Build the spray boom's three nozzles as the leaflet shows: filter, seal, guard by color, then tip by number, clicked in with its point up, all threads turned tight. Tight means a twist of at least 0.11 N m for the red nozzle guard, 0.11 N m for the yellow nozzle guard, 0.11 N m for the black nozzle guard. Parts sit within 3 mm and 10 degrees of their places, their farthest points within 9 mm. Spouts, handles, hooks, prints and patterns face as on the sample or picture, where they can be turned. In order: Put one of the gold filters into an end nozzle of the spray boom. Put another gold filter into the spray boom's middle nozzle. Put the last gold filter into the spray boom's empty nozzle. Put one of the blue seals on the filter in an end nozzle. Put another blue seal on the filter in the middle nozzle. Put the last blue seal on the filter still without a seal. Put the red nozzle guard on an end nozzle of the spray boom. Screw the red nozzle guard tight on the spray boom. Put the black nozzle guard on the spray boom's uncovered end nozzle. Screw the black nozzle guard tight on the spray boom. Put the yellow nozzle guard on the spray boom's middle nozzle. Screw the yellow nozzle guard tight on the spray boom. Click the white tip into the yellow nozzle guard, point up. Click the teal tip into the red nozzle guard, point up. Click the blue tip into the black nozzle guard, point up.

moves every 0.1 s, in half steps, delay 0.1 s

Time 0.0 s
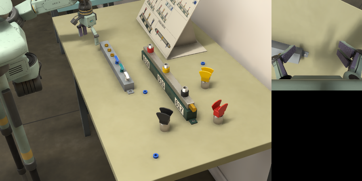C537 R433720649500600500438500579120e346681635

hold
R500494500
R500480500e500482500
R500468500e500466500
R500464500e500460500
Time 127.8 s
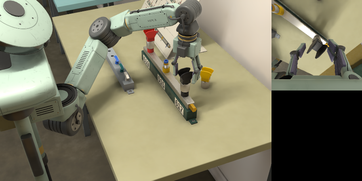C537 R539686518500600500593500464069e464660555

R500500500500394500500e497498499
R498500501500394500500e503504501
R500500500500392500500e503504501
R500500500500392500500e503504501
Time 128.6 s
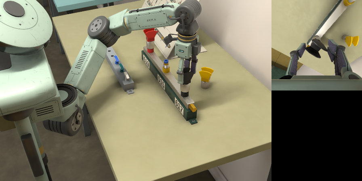C537 R539686518500600500544500590069e464660555

R500500500500402500500e500500500
R500498500500418500481e503504501
R500500500500438500500
R500502500498460501460
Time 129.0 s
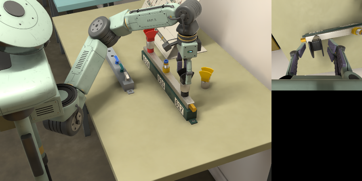C537 R539686518500600500475500597066e464660555

R500500500500478500461
R500500500500512500500
R500500500500552500500
R500500500500584500500e517528510
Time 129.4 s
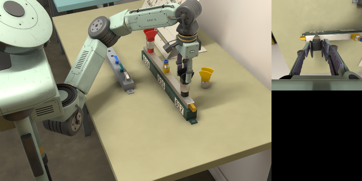C537 R539686518500600500482500598035e465662556

R500500500500602500500
R500500500500608500500e520530507
R500500500500610500491e510514503
R500500500500612500500e503504501
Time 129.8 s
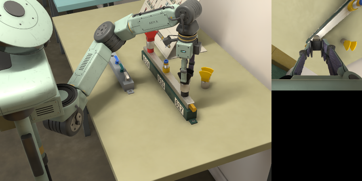C537 R539686518500600500557500582033e469667557

R500500500500612500500e500500500
R500500500500614500500e500500500
R500500500500612500500e500500500
R500500500500614500500e500500500
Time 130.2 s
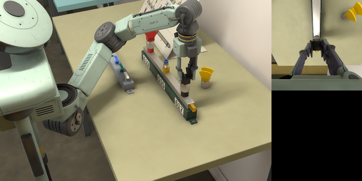C537 R539687518500600500597500523033e469667557

R500500500500614500500e498500501
R500500500500610500500e498500501
R500500500500614500500e498500501
R500500500500608500500e498500501
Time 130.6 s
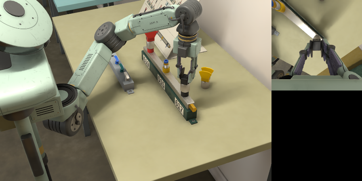C537 R539687518500600500583500444033e469667557

R500500500500596500500e498500501
R500500500500570500500e500500500
R500500500500534500500
hold
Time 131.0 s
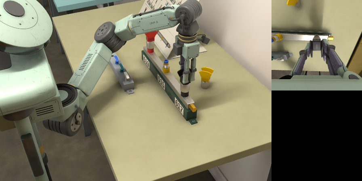C537 R539687518500600500535500406033e469667557

hold
R500500500500500500510
hold
hold
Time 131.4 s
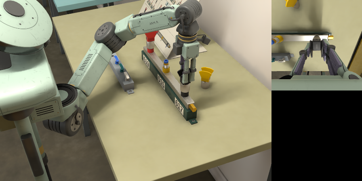C537 R539687518500600500534500406038e469667557

hold
R500500500500494500526
R500500500500472500500
R500500500500446500500e485480495
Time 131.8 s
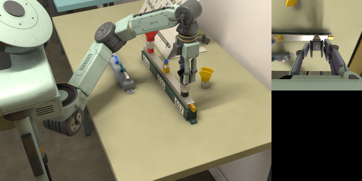C537 R539687518500600500542500409053e469667557

R500500500500420500500
R498498501500404500500e475466491
R498500501500396500500
R500500500500394500500e490484496
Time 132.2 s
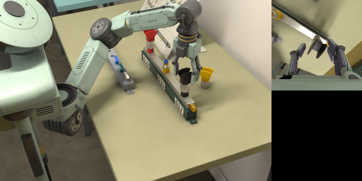C537 R539687518500600500584500447069e465662556

R500500500500394500500e500500500
R500500500500394500500e498500501
R500500500500392500500e501504502
R500500500500394500500e500500500
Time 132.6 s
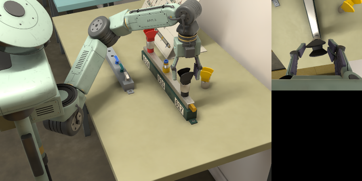C537 R539687518500600500594500533069e464660555

R500500500500396500500e500502500
R500500500500392500500e503504501
R500500500500392500500e500500500
R500500500500396500500e503502501
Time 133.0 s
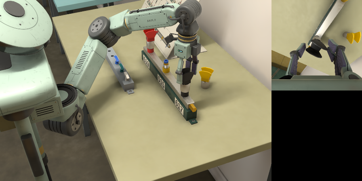C537 R539687518500600500543500590069e464660555

R500500500500400500500
R502500499500408500481e503504501
R500500500500428500500
R500500500500448500460
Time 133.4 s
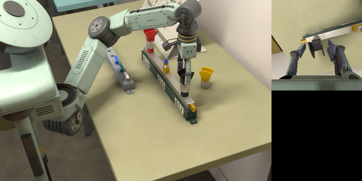C537 R539687518500600500479500598063e464660555

R500500500500472500464
R500500500500494500500
R500500500500528500500
R500500500500564500500
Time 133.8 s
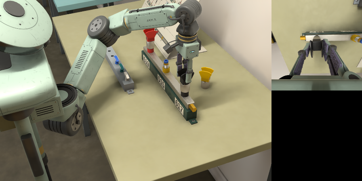C537 R539687518500600500475500597034e464660555

R500500500500588500500
R500500500500598500500e521532509
R500500500500602500492e515522505
R500500500500606500500e508512503
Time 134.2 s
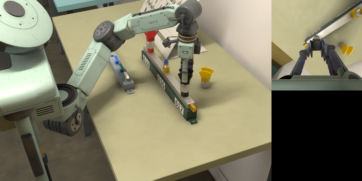C537 R539687518500600500544500590033e469667557

R500500500500604500500e503504501
R500500500500604500500e500500500
R500500500500606500500e500500500
R500500500500604500500e498498501
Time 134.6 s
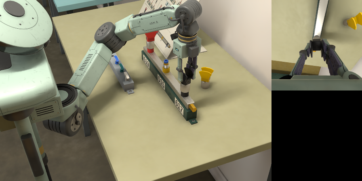C537 R539687518500600500594500534033e469667557

R500500500500606500500e500500500
R500500500500606500500e500500500
R500500500500604500500e500500500
R500500500500602500500e500500500
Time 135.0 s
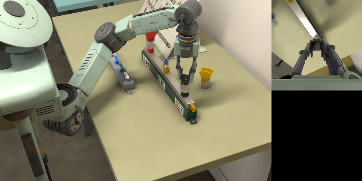C537 R539687518500600500591500458033e469667557

R500500500500598500500e500500500
R500500500500588500500e500500500
R500500500500570500500e500500500
R500500500500548500500e500500500
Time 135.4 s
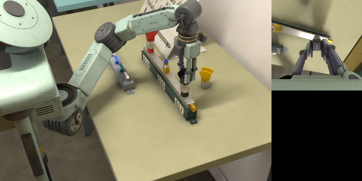C537 R539687518500600500549500413033e469667557

R500500500500534500500
R500500500500524500500e500502500
R500500500500518500500
R500500500500516500500
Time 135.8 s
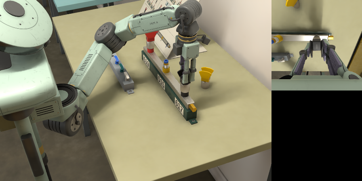C537 R539687518500600500535500406033e469667557

R500500500500516500500
hold
hold
R498500501500512500513
hold
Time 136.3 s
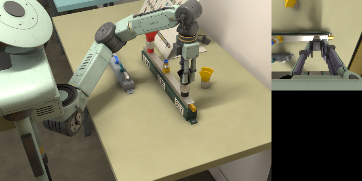C537 R539687518500600500533500406033e469668557

hold
R500500500
hold
hold
